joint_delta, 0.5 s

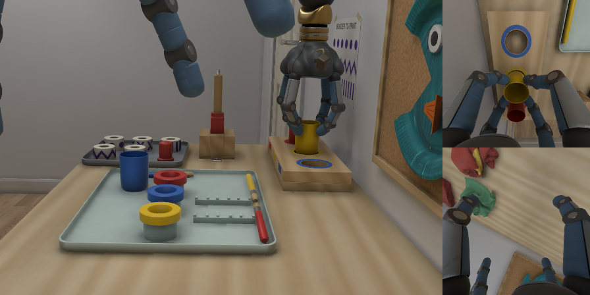R joints 71 40 -93 112 22 -94 -49, 659 -337 270, 33 -17 -93, 18 98 -11, 195, tips 0 -110 179, 109 0 179, 0 109 179, -109 0 179. L joints -14 50 80 55 -51 -75 16, 739 438 98, 0 0 -100, -51 -86 0, 47, tips 0 34 178, 34 0 178, 0 -32 178, -33 1 178. Torso joints 585. Base. Camera 800 -608 296, -23 94 -24, 97 24 2

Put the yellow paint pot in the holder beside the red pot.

Rt500500500i500500500m500500500r500500500 L507496498483501511506485t500494498i491501496m500509496r510500496 B500500500
